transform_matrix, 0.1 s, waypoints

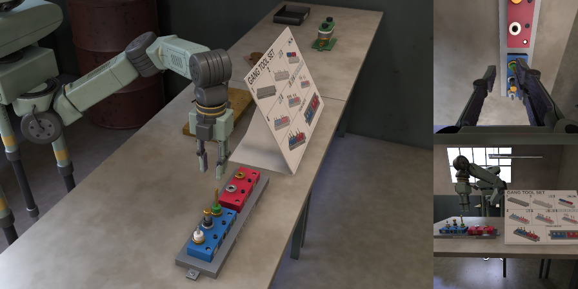R 780 -45 164, 0 0 -100, 100 0 0, 32. Base. Camera 1118 -765 767, -34 75 -56, 91 41 -1
matrix: 0.004 1.000 0.004 0.780 1.000 -0.004 -0.002 -0.045 -0.002 0.004 -1.000 0.164; gripper: 0.032
base: 0.000 0.000 0.000

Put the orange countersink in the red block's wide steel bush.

matrix: 0.011 1.000 -0.001 0.717 1.000 -0.011 0.004 0.040 0.004 -0.001 -1.000 0.163
